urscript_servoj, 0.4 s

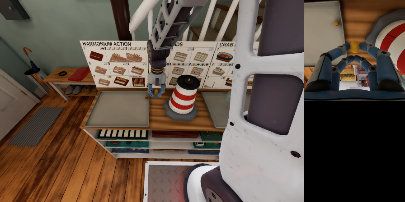R joints -22 23 118 0 40 111, 722 174 125, 0 0 -100, 0 -100 0, 19, tips 19 -16 147, 18 19 146, -18 4 146, -18 -8 146. Torso joints 404. Base. Camera 292 191 552, 66 1 -76, 2 -100 0
servoj([-0.3766, 0.3949, 2.0522, 0.0038, 0.6962, 1.9457])
rq_move(217)
set_thumb([0.019, -0.016, 0.147])
set_index([0.018, 0.019, 0.146])
set_middle([-0.018, 0.004, 0.146])
set_ring([-0.018, -0.008, 0.146])
set_torso([0.404])
set_base([0.000, 0.000, 0.0000])

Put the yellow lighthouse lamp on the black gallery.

servoj([-0.3106, 0.2305, 1.9971, 0.0029, 0.9198, 1.8808])
rq_move(247)
set_thumb([0.019, -0.007, 0.144])
set_index([0.018, 0.006, 0.141])
set_middle([-0.018, -0.008, 0.140])
set_ring([-0.018, 0.004, 0.140])
set_base([0.000, 0.000, 0.0001])
